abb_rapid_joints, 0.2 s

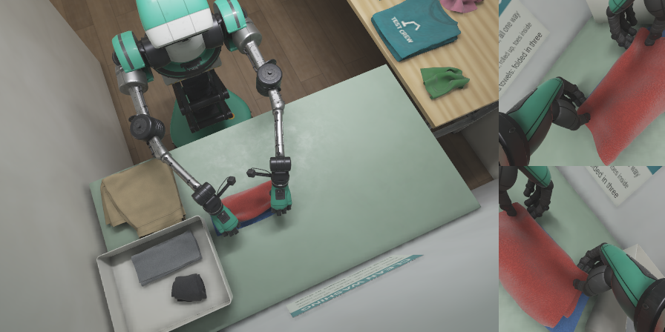R joints 100 10 -70 35 66 -60 7, 784 -92 52, -1 0 -100, 96 30 -1, 22, tips 15 28 125, 21 64 125, 4 64 125, -13 64 122, -27 66 109. L joints 106 9 -88 31 87 -55 4, 785 90 46, -2 0 -100, -94 33 2, 21, tips 14 -28 125, 21 -64 125, 4 -64 125, -13 -64 122, -28 -65 110. Torso joints 136. Base. Camera 934 -54 1206, -27 9 -96, 39 92 -2
T_ROB_R: MoveAbsJ [100.2,9.5,-69.5,35.3,66.3,-60.3,7.4], vmax, fine, tool0;
T_ROB_R: g_MoveTo 21.7;
T_ROB_R: Set_thumb [14.7,27.6,124.5];
T_ROB_R: Set_index [21.0,64.4,125.3];
T_ROB_R: Set_middle [3.8,64.3,125.2];
T_ROB_R: Set_ring [-12.8,63.9,121.5];
T_ROB_R: Set_little [-27.3,65.7,109.5];
T_ROB_L: MoveAbsJ [105.6,8.7,-88.1,31.1,86.5,-54.9,3.6], vmax, fine, tool0;
T_ROB_L: g_MoveTo 20.9;
T_ROB_L: Set_thumb [14.2,-28.3,124.5];
T_ROB_L: Set_index [20.8,-63.9,125.1];
T_ROB_L: Set_middle [4.1,-64.4,125.1];
T_ROB_L: Set_ring [-12.7,-63.6,121.8];
T_ROB_L: Set_little [-27.7,-65.2,109.5];
Set_torso [136.0];
Set_base [0.0,0.0,0.0];

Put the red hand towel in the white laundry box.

T_ROB_R: MoveAbsJ [100.2,10.0,-69.4,36.1,66.1,-60.0,7.7], vmax, fine, tool0;
T_ROB_R: g_MoveTo 29.3;
T_ROB_R: Set_thumb [14.7,25.0,124.6];
T_ROB_R: Set_index [21.0,68.7,125.3];
T_ROB_R: Set_middle [3.8,68.6,125.2];
T_ROB_R: Set_ring [-12.7,69.1,121.5];
T_ROB_R: Set_little [-27.3,71.1,109.4];
T_ROB_L: MoveAbsJ [105.8,8.8,-87.8,31.3,86.4,-54.4,3.7], vmax, fine, tool0;
T_ROB_L: g_MoveTo 28.3;
T_ROB_L: Set_thumb [14.8,-25.2,124.6];
T_ROB_L: Set_index [20.8,-68.1,125.2];
T_ROB_L: Set_middle [4.1,-67.9,125.1];
T_ROB_L: Set_ring [-12.7,-68.2,121.8];
T_ROB_L: Set_little [-27.7,-70.9,109.5];
